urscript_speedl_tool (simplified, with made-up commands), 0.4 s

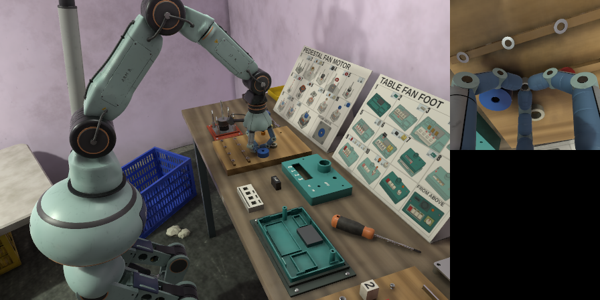R 58 606 1036, -3 100 1, 53 1 85, 9, tips 0 -13 132, 11 7 132, -11 6 132. Base. Camera 633, -5 50 87, 100 9 0

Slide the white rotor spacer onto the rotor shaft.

speedl(in_tool([0.001, 0.000, -0.031, 0.00, 0.00, 0.00]), a=5)
rq_move(255)
set_thumb([0.000, 0.000, 0.000])
set_index([0.003, -0.002, 0.000])
set_middle([0.000, 0.000, 0.000])
set_base([0.000, 0.000, 0.000])
